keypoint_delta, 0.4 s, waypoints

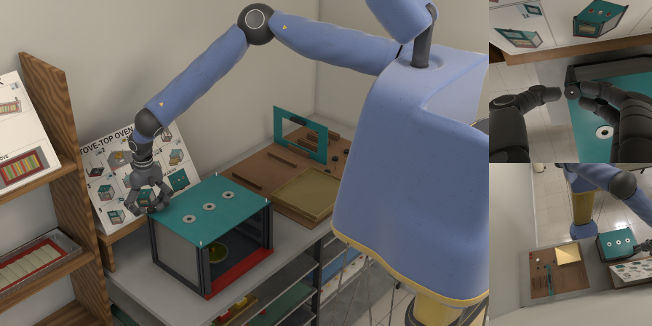R -336 1213 1627, 1 100 0, 83 -1 56, 28, tips 0 -26 158, 15 24 160, -15 24 160. Base. Camera 1440, -1 54 84, 100 2 0

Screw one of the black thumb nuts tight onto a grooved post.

R501500498527500483475500521t500500500i500500500m500500500 B500500500
